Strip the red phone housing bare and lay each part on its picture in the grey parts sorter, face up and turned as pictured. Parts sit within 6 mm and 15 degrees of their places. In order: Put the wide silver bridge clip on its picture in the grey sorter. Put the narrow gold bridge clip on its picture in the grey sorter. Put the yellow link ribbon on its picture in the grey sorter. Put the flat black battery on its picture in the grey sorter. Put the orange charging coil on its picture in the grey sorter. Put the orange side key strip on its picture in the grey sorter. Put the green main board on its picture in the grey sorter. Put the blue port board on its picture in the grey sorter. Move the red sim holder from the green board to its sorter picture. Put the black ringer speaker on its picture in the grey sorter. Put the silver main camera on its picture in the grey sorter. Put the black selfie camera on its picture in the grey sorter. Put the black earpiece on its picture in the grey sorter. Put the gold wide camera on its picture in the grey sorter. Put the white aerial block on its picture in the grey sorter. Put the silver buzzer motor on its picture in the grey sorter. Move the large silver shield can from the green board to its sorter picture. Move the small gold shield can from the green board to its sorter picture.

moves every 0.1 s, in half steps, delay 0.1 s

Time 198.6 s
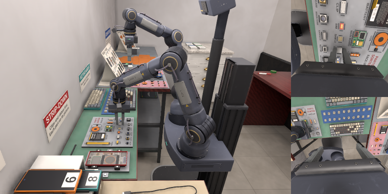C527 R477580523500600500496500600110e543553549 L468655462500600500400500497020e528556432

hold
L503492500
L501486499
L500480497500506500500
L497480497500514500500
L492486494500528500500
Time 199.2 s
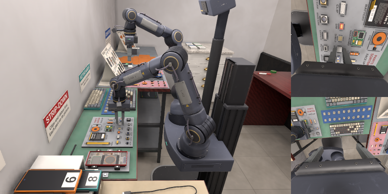C527 R477580523500600500496500600110e543553549 L468653462500600500400500498020e529556431

L486494491500542500500
L479498489501558501500
L475500488500572500500
L472500485500582500500
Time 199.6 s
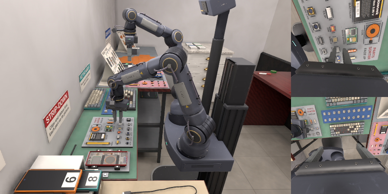C527 R477580523500600500496500600110e543553549 L464651460500600500406500534020e525557428

L469500485500586500500
L469498485501588501500
L472498485500586500500
L472498485499582501500
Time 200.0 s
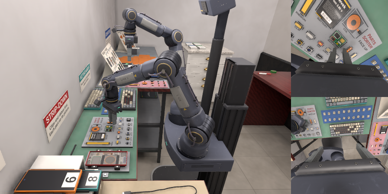C527 R477580523500600500496500600110e544553549 L458651458500600500437500577020e521559424

L475500488499572501500
L482498489500556500500
L488498492500542500500
L493500495500526500500
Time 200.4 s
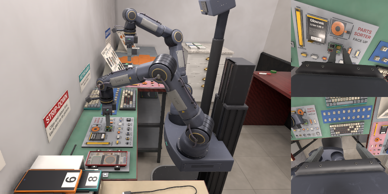C527 R477580523500600500496500600110e544553549 L453651455500600500485500599020e517562421

L497500497500514500500
L500504497
L501506499
L503506500
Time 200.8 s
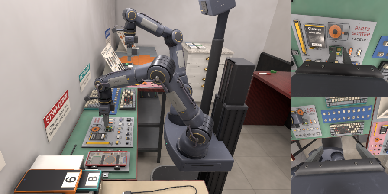C527 R477580523500600500496500600110e544553549 L451652454500600500498500600020e515563420

hold
hold
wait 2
L501506499
L502514496
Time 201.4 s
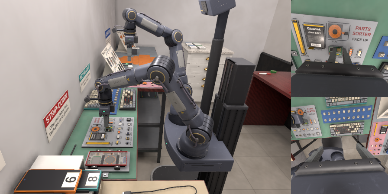C527 R477580523500600500496500600110e544553549 L452653455500600500497500600020e515563420

L502514496
L501508499
hold
hold
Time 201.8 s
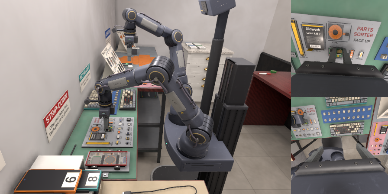C527 R477580523500600500496500600110e544553549 L451655454500600500497500600020e514564420

L503500500501500501490
hold
L503500500500500500500
hold
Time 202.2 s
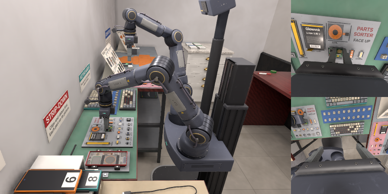C527 R477580523500600500496500600110e544553549 L452655454500600500497500600014e515564420

hold
L501500499500500500496
L501500499500500500496
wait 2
L500494500
L503486500
L507480499
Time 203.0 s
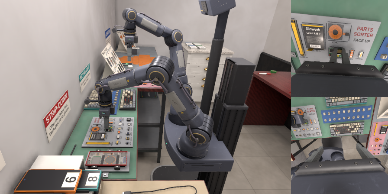C527 R477580523500600500496500600110e544553549 L451655454500600500497500600013e514564420

L513478499
L526486498
L538494497
L551498493
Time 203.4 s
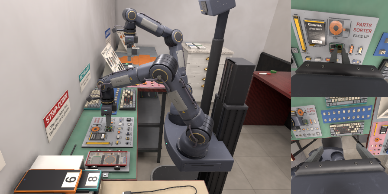C527 R477580523500600500496500600110e544553549 L455651454500600500497500600013e517562419

L557498494
L550498495
L537500496
L524502497
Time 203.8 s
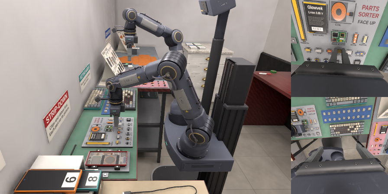C527 R477580523500600500496500600110e544553549 L465651453500600500497500600013e525558416

L513504499
L506506500
L503508500
L501506499
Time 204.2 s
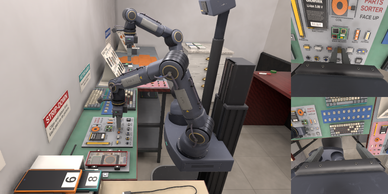C527 R477580523500600500496500600110e543553549 L468652453500600500497500600013e526557415

hold
hold
hold
L501504499
L501510499
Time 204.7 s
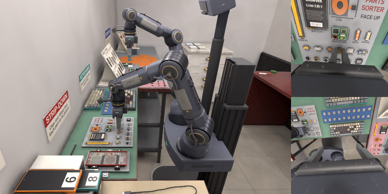C527 R477580523500600500496500600110e543553549 L468653453500600500497500600013e526557416

L501510499
L501506499500500500510
L503502500500500500505
hold
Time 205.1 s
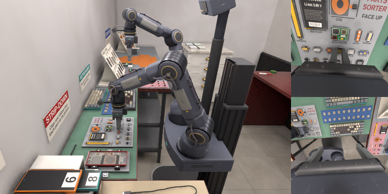C527 R477580523500600500496500600110e543553549 L468655453500600500497500600013e525558416

hold
L501500499
hold
hold
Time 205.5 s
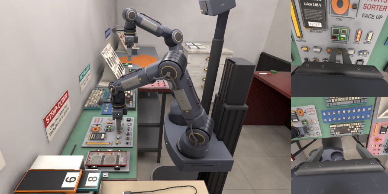C527 R477580523500600500496500600110e544553549 L468655453500600500497500600018e525558416

hold
L500492500
L500484500500500500540
L501474499500500500540
L502464496500500500540
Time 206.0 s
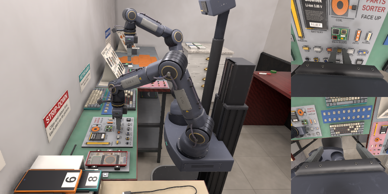C527 R477580523500600500496500600110e543553549 L467653453500600500497500600018e525557416

L499446493501500501540
L496430490501500501540
L494418484500500500540
L491414478500500500540
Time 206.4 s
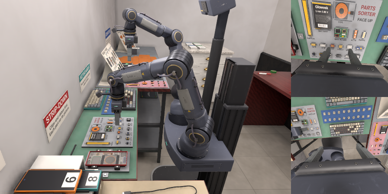C527 R477580523500600500496500600110e543553549 L467641451500600500497500600058e530556413

L490414474500500500540
L490422474500500500535
L491436478
L492454483
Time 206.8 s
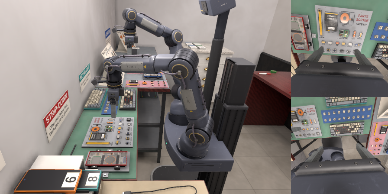C527 R477580523500600500496500600110e543553549 L464624446499600501497499600110e534554411

L496468487
L497480491
hold
hold
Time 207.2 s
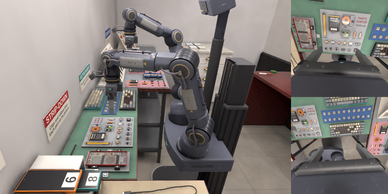C527 R477580523500600500496500600110e543553549 L463618444500600500497500600110e534554410

hold
hold
L503498500
hold
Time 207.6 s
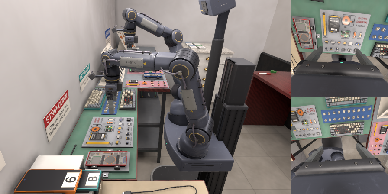C527 R477580523500600500496500600110e543553549 L463618444500600500497500600110e534554410

hold
hold
hold
hold
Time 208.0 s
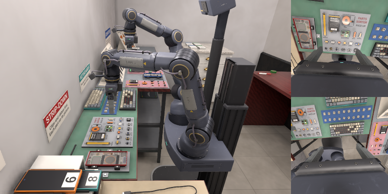C527 R477580523500600500496500600110e543553549 L463618444500600500497500600110e534554410

done
